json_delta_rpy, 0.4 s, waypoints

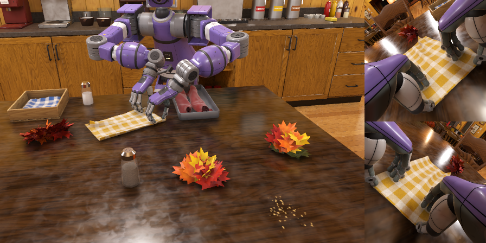R 519 41 771, 7 4 -100, 90 -42 5, 31, tips 15 24 124, 21 69 126, 4 70 125, -13 70 122. L 593 128 770, -3 -9 -100, -58 81 -6, 31, tips 15 -24 125, 21 -70 125, 4 -70 125, -13 -71 121. Base. Camera 1570 490 1258, -87 -23 -44, -26 97 0

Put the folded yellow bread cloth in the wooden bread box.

{"right": {"position": {"x": 0.1, "y": 0.0, "z": -4.7}, "thumb": {"thumb_x": 0.1, "thumb_y": -0.2, "thumb_z": 0.0}, "index": {"index_x": 0.0, "index_y": 0.1, "index_z": 0.0}, "middle": {"middle_x": 0.0, "middle_y": -0.3, "middle_z": 0.0}, "ring": {"ring_x": 0.0, "ring_y": -0.3, "ring_z": 0.0}}, "left": {"position": {"x": 0.1, "y": 0.0, "z": -4.6}, "rotation": {"roll": -0.7, "pitch": 0.7, "yaw": 0.1}, "thumb": {"thumb_x": 0.1, "thumb_y": 0.2, "thumb_z": 0.0}, "index": {"index_x": 0.0, "index_y": 0.3, "index_z": 0.0}, "middle": {"middle_x": 0.0, "middle_y": 0.3, "middle_z": 0.0}}, "base": {"forward": 0.1, "left": 0.2, "turn_left": 0.0}}
